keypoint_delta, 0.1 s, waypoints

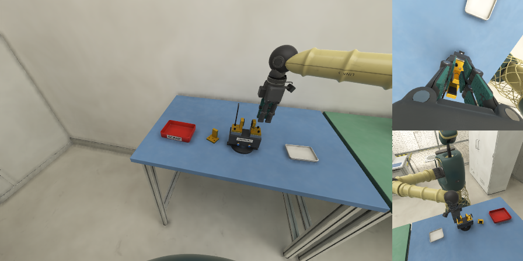R 292 376 561, 0 100 0, -15 0 -99, 19. Base. Camera 549, 0 63 78, 100 0 0

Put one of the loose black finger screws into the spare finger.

R505521498502501500496501501 B500500500
